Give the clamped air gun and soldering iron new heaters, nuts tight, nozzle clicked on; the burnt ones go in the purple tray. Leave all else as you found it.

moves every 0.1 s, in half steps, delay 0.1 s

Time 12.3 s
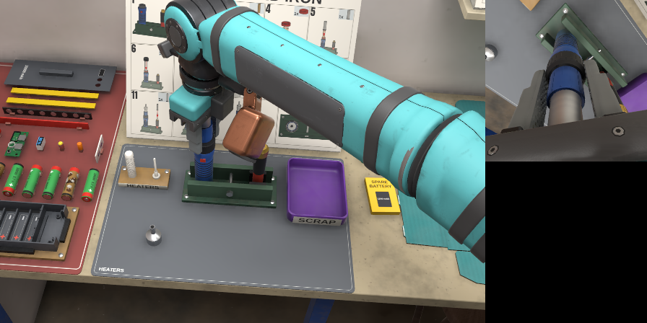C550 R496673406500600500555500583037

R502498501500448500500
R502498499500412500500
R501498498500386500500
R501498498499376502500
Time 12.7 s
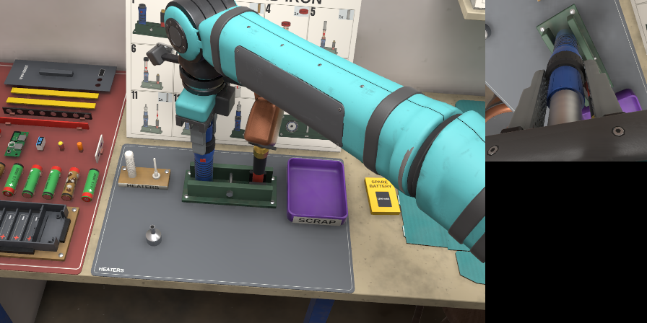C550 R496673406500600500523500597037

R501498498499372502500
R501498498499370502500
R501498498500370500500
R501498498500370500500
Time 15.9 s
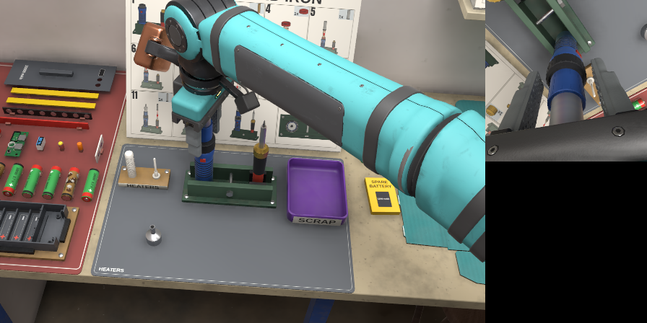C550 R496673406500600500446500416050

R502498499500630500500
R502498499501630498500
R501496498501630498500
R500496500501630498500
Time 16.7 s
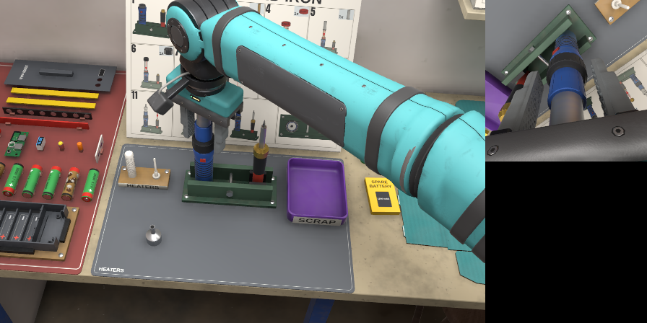C550 R496673406499600500421499561050

R502498499500630500500
R502498499500630500500
R501498498498630499500
R500496500498624499500
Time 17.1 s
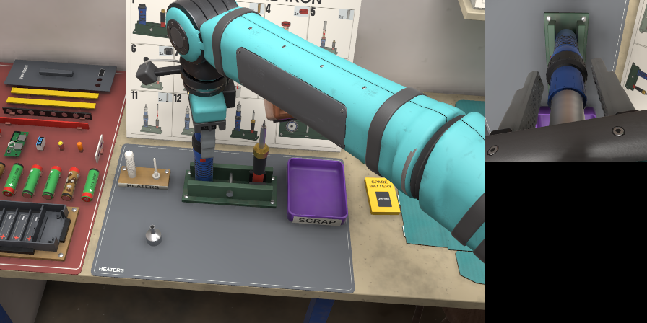C550 R497673406500600501490499600050

R500498500500612500500
R502496499500584500500
R502498499500546500500
hold
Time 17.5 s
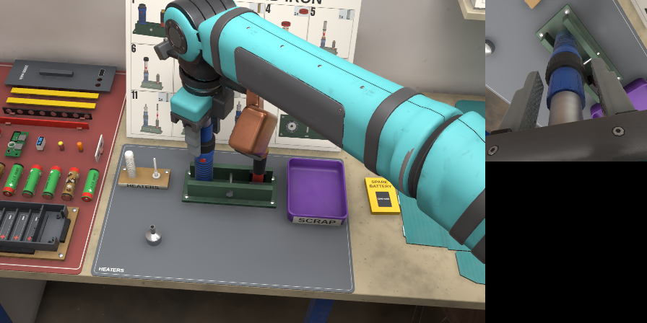C550 R496673406500600501553499585050

hold
R501498498500500500477
hold
hold
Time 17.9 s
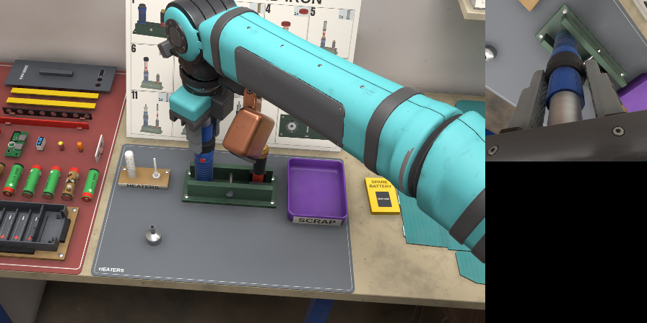C550 R496673406500600500555499583037

hold
R502498499500482500500
R502498499500452500500
R502498499500420500500
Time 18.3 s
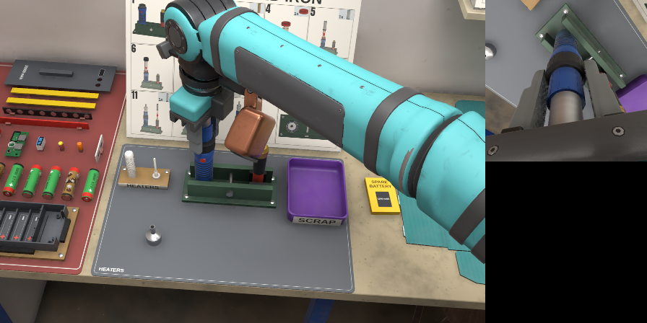C550 R496673406500600500550500586036

R502498499500394500500
R502498499500378500500
R501498498500372500500
R501498498500370500500
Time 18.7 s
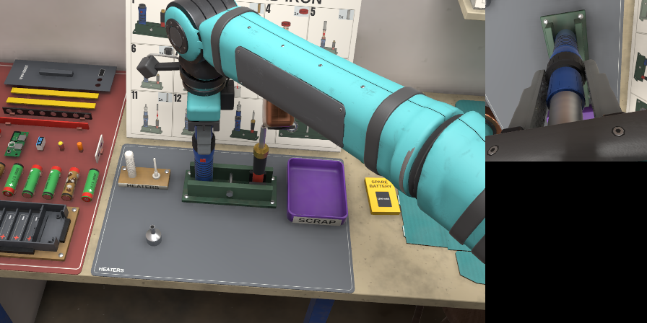C550 R496673406500600500485500599036

R501498498500370500500
R501498498500370500500
R503498497500370500500
R503498497500370500500
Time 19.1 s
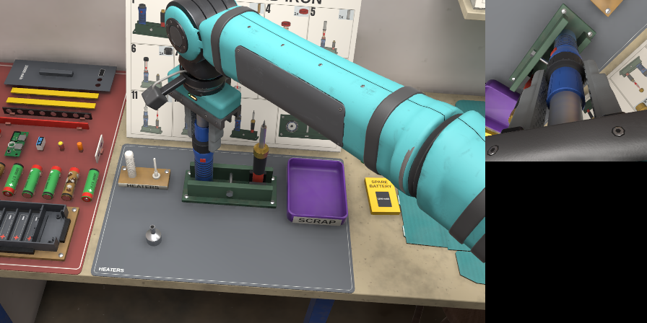C550 R496673406500600500418500557036

R503498497500370500500
R503498497498370499500
R503498497498370499500
R503498497500370500500
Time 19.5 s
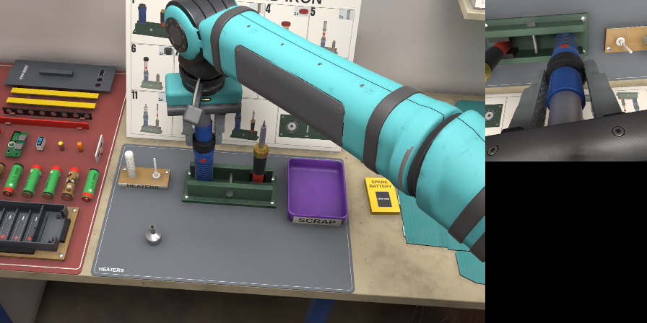C550 R496673406500600500403500478036

R503498497500370500500
R503498497500370500500
R505498497500370500500
R505500497500370500500
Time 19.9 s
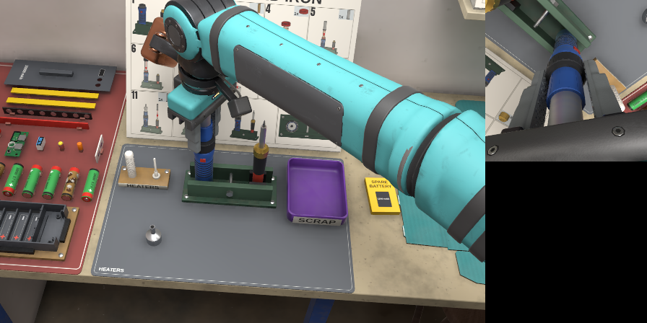C550 R496673406500600500450500413036

R505500497500372500500
R505500497500372500500
R505500497500370500500
R504500499500370500500
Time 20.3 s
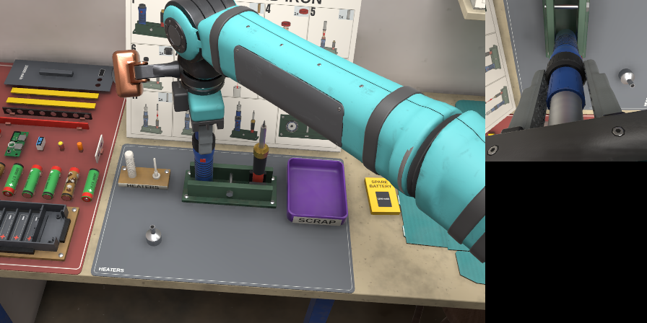C550 R496673406500600500529500404036

R504500499500370500500
R504500499500378500500
R504500499500392500500
R504500499500422500500
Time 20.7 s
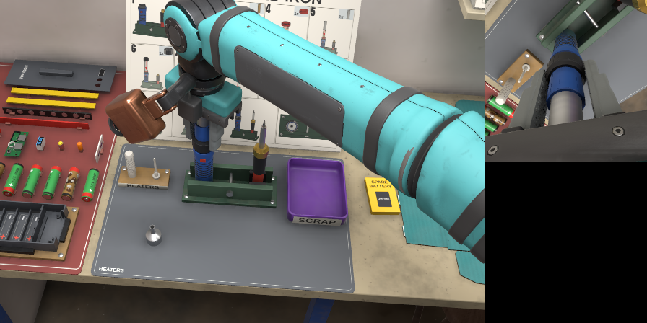C550 R496673406500600500589500454036

R504500499500458500500
R504500499500484500500
hold
hold
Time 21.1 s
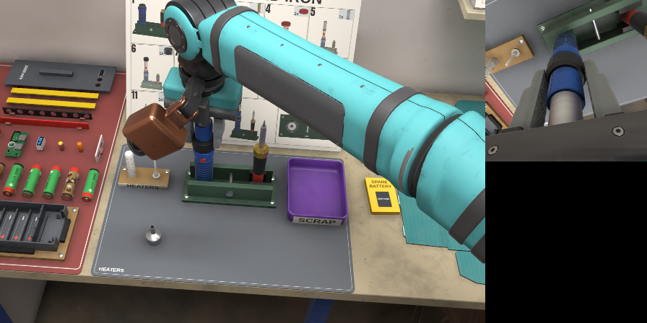C550 R496673406500600500598500480036

hold
R504500499500502500514
hold
hold
hold
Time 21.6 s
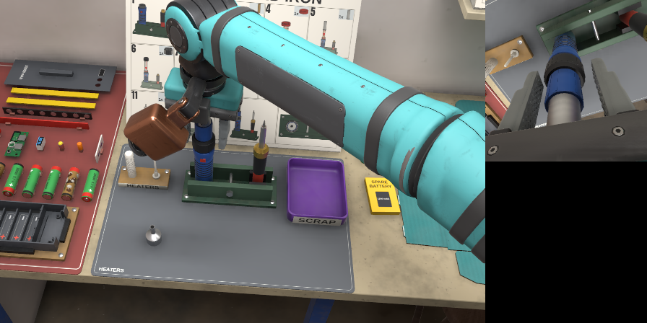C550 R497673406500600500598500480050

R500498500500518500500
R500498500500550500500
R501498498500586500500
R501496498500612500500
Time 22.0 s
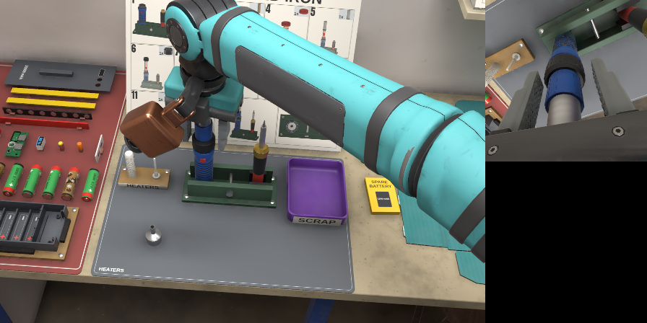C550 R496673406500600500595500468050

R502496499500624500500
R502498499500628500500
R502498499500630500500
R501498498500630500500
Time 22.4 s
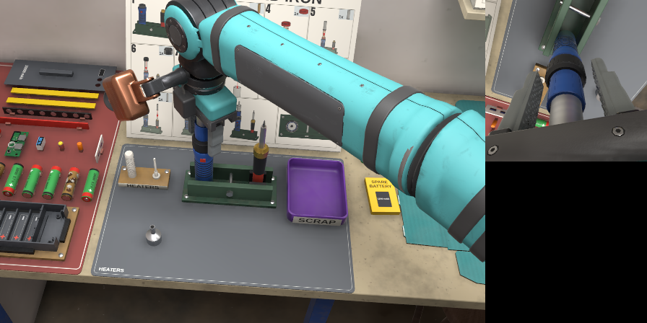C550 R497673406500600499549499413050

R501496498502630499500
R501498498502630499500
R501498498502630499500
R502498499500630500500
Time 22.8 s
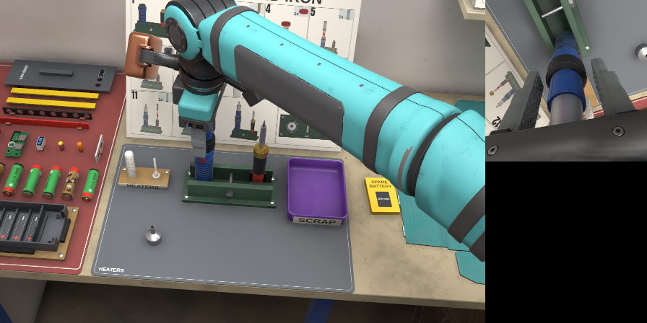C550 R496673406500600500469500405050

R502498499500630500500
R502496499500630500500
R501496498501628498500
R500496500501628498500
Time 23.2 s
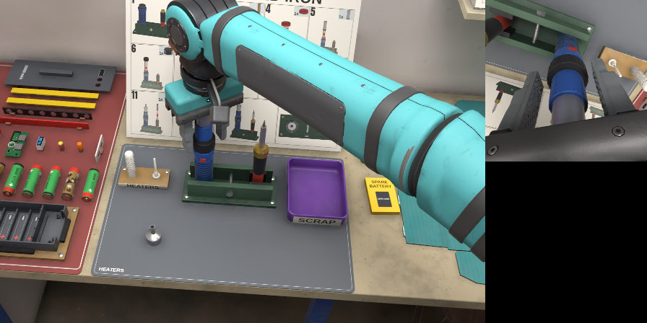C550 R497673406500600499409499459050

R500498500501630498500
R500498500501630498500
R501498498500630500500
R501498498500630500500
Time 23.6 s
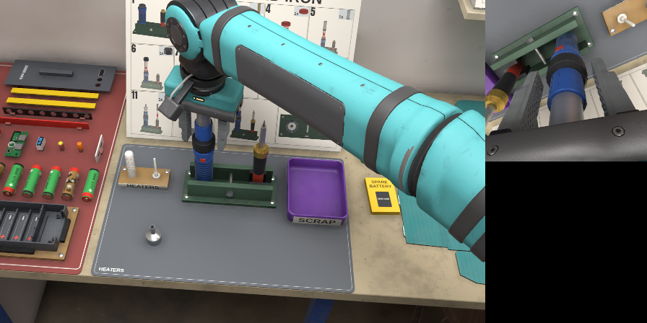C550 R496673406500600500408500539050

R502498499500630500500
R502498499501630498500
R502498499501622498500
R501496498500612500500
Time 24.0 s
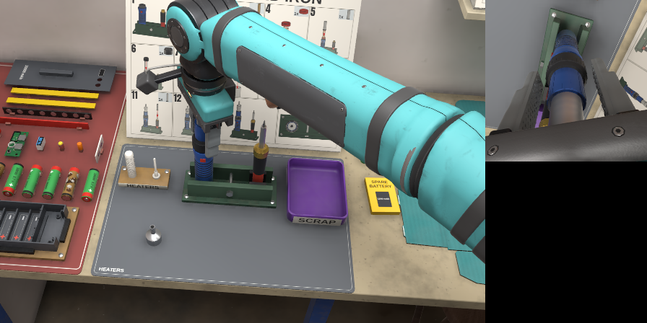C550 R496673406499600500466499594050

R501496498500584500500
R501496498498546499500
R502498499498516499500
hold
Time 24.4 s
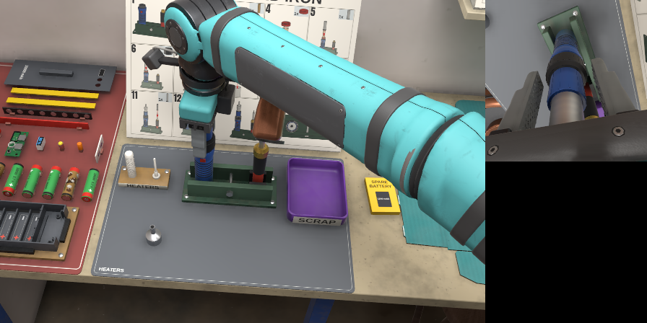C550 R496673406500600501522499598050

R502498499500500500477
hold
hold
hold
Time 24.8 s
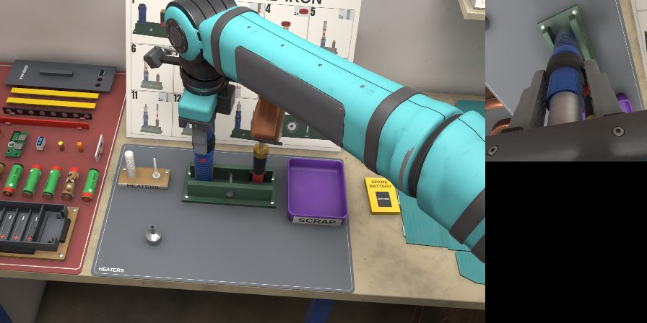C550 R497673406500600500523500597037

R500498500500482500500
R500498500499452502500
R501498498499418502500
R501498498499392502500
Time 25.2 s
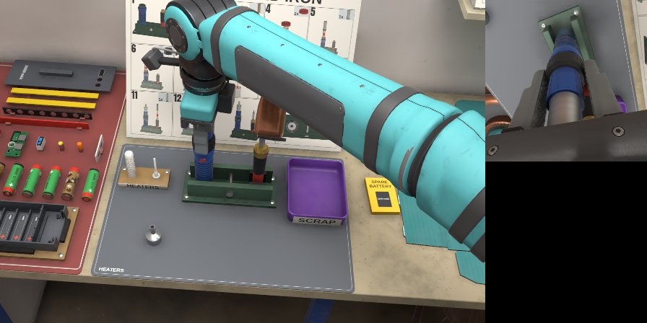C550 R497673406500600500512500599036

R501498498502378501500
R501498498502372501500
R501498498500370500500
R501498496500370500500
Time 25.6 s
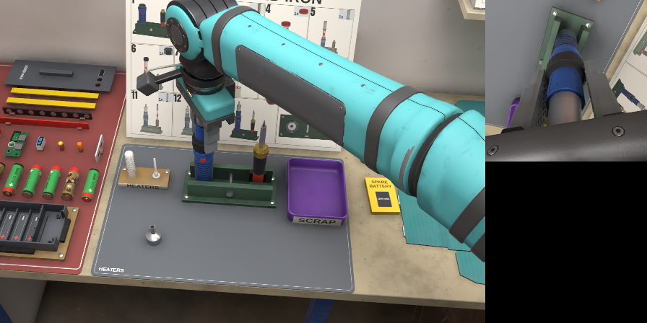C550 R497673406500600500443500582036

R501498496500370500500
R501498496499370502500
R501498496499370502500
R503498495499370502500
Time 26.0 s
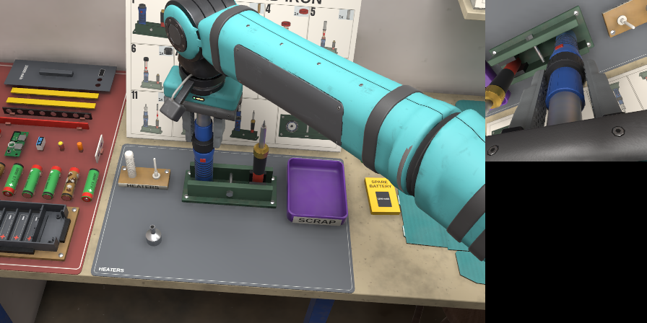C550 R496673406500600500401500514036

R503498495499370502500
R503498495499370502500
R503498495498370501500
R505500495498370499500
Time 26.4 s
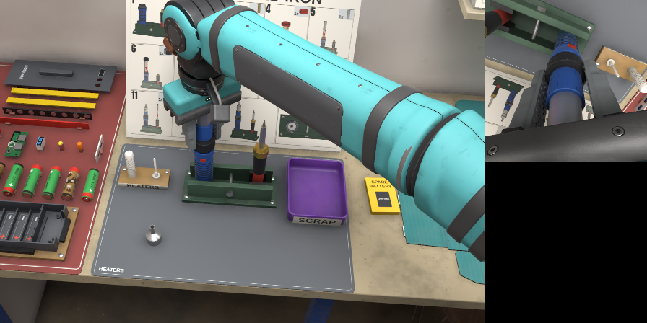C550 R496673406500600500422500437036

R505500495498370499500
R505500497498370499500
R505500497498370499500
R505500497498368499500
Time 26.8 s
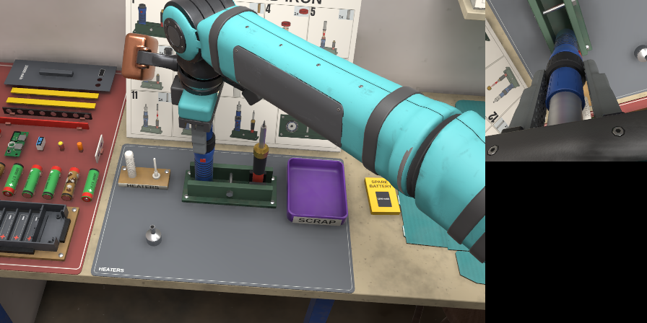C550 R496673406500600501493501400036

R507500498498368499500
R506500500498370499500
R506500500498370499500
R506500500501370498500
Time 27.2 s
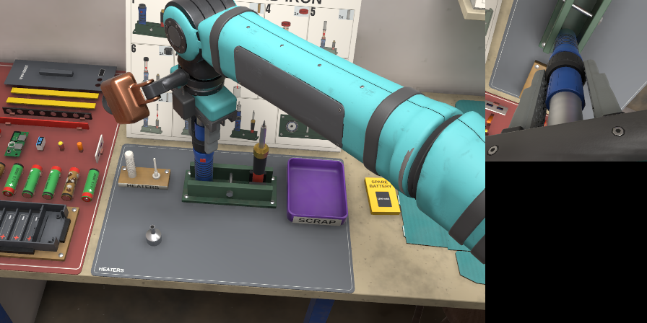C550 R496673406500600500569501428036

R504500499501378498500
R504500501501392498500
R504500501499420498500
R504500501501456498500
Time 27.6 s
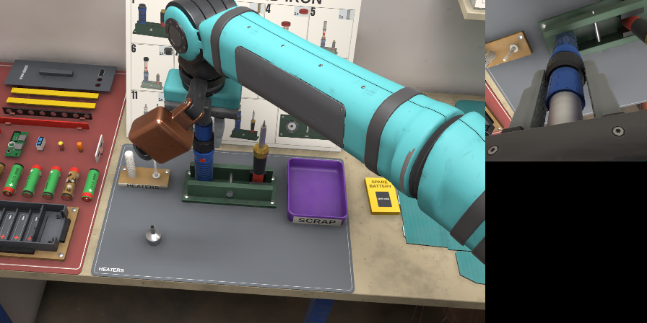C550 R496672406500600500600500496036

hold
hold
hold
R504500501500500500514
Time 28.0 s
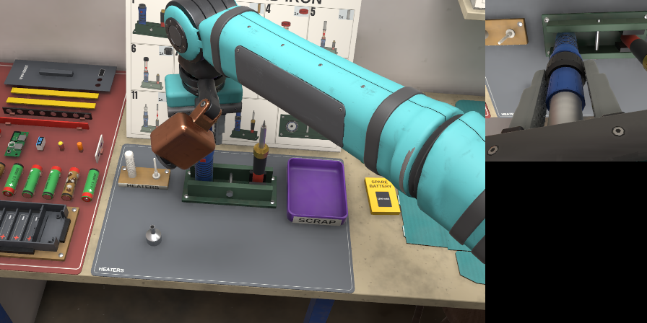C550 R496672406500600500599500516036

hold
hold
hold
R501498498501506498500
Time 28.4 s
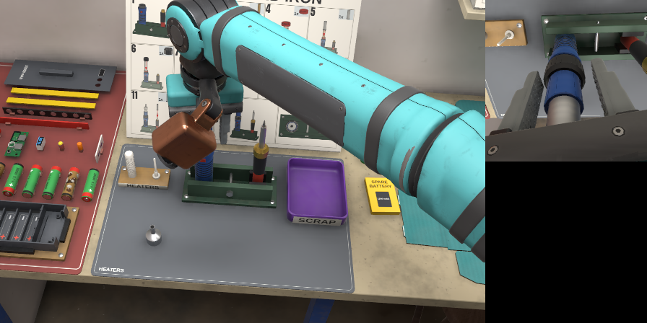C550 R497673406500600500599500516050

R501498498501534498500
R501498498500568500500
R502496499500600500500
R502496499500620500500
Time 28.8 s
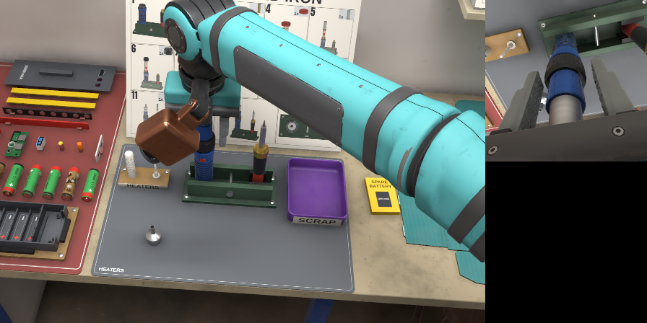C550 R496673406500600500599500489050

R502498499500628500500
R501498498502630501500
R501498498502630501500
R501498498502630501500
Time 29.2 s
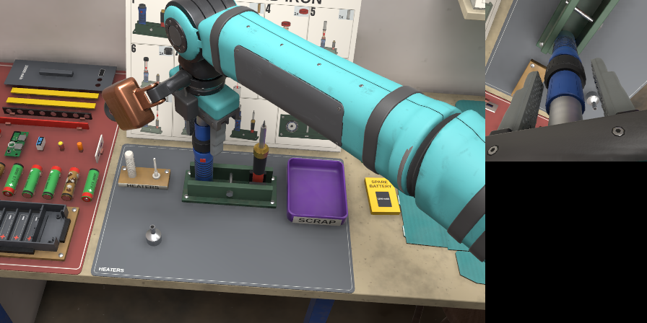C550 R496673406501600500561499421050

R502498499500630500500
R502498499500630500500
R502496499500628500500
R500496500502628499500
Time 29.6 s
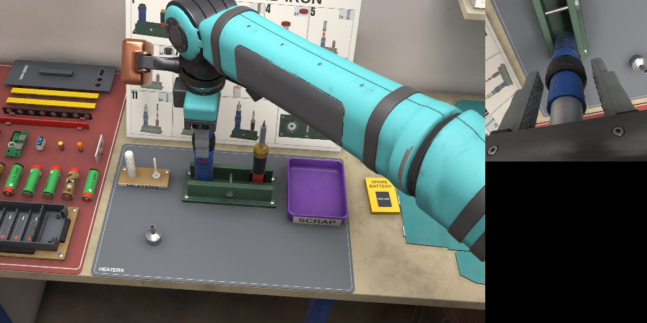C550 R497673406500600499483499401050

R500496500502630499500
R501498498502630499500
R501498498500630500500
R502498499500630500500
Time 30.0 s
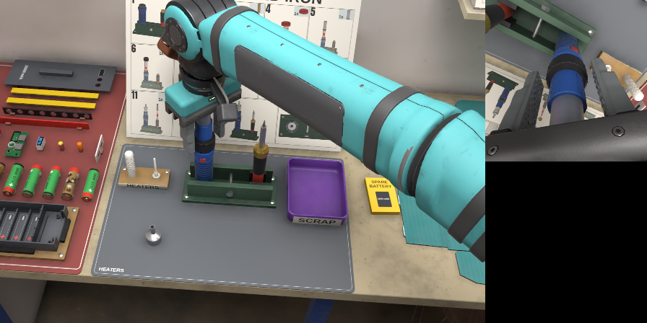C550 R496673406500600500416500445050

R501498498500630500500
R501498498501630498500
R501496498501628498500
R502496501501628498500
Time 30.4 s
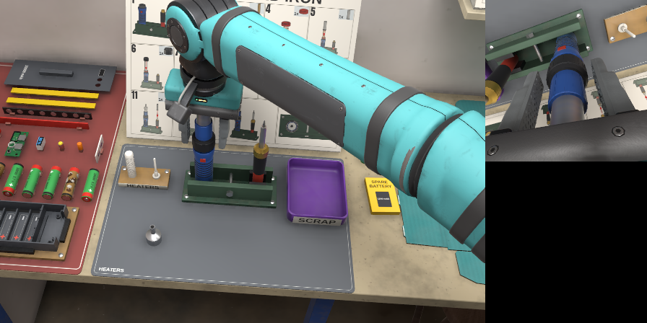C550 R496673406500600500403500524050

R502498499500630500500
R502498499500630500500
R501498498500630500500
R500498500500628500500
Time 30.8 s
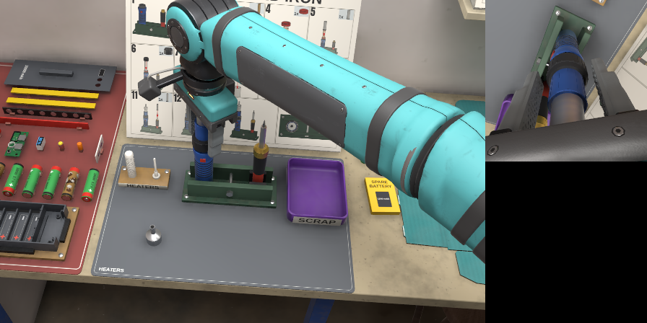C550 R497673406499600500452499588050

R501498498498618499500
R502498499498600499500
R502496499498564499500
R502496499500530500500
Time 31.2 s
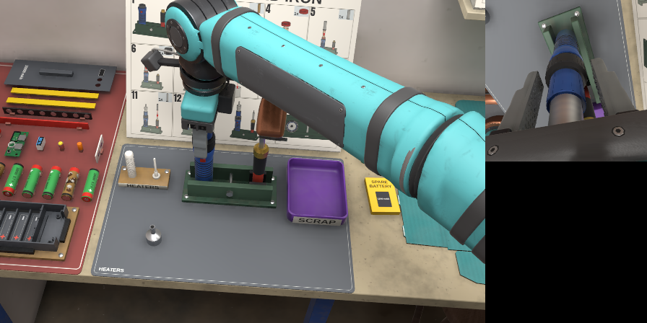C550 R496673406500600500521500598050

hold
R501498498500500500477
hold
hold
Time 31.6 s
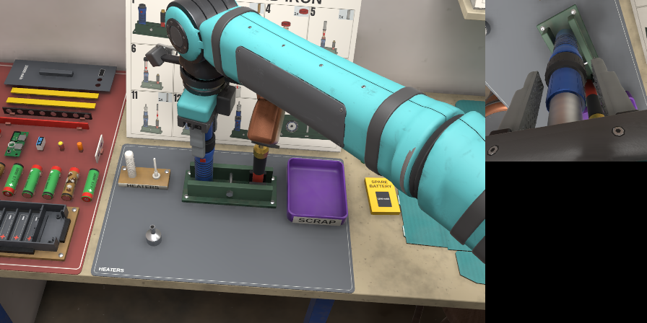C550 R496673406500600500528500596040

hold
R501498498500494500500
R501498498500468500500
R501498498500436500500
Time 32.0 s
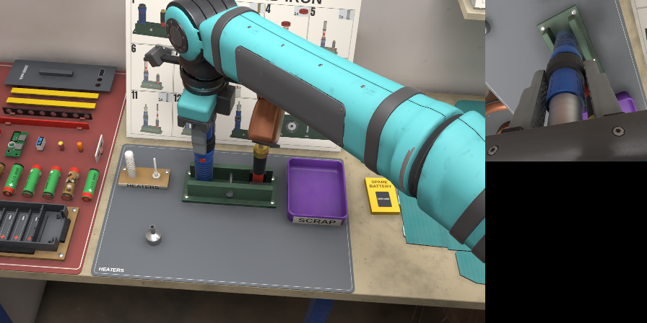C550 R496673406500600500525500597037

R501498498500404500500
R501498498500384500500
R501498498500374500500
R501498498500370500500
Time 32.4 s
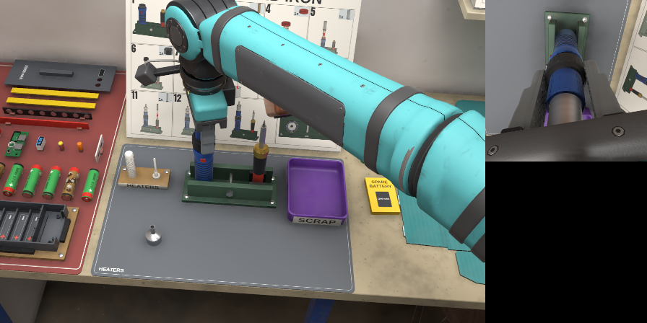C550 R496673406500600500466500594037

R501498498500370500500
R501498496499370502500
R501498496499370502500
R501498496500368500500
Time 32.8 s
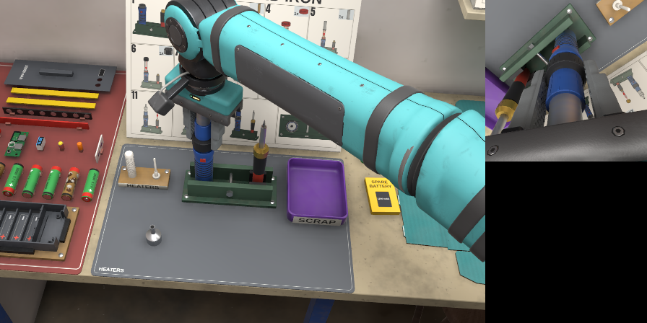C550 R496673406500600500408500539037

R503498497500368500500
R503498495500368500500
R503498495500370500500
R503500495498370499500
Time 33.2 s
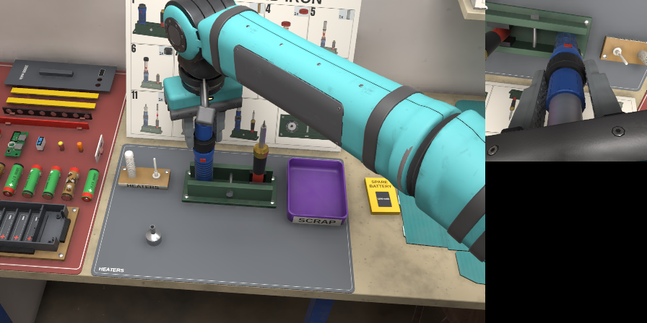C550 R496673406500600500409500459037

R503500495498370499500
R505500497498370499500
R505500497498370499500
R505500497498368499500
